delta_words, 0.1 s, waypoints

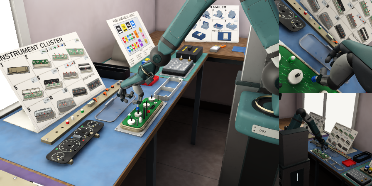R -40 474 890, 0 100 0, -92 0 39, 9, tips 18 30 106, 18 64 108, 6 44 74. Base. Camera 514, 0 43 90, 100 1 0

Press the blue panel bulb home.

R left 1 down 17 away 1 close 1t500500500i500500500m500500501 B499500500
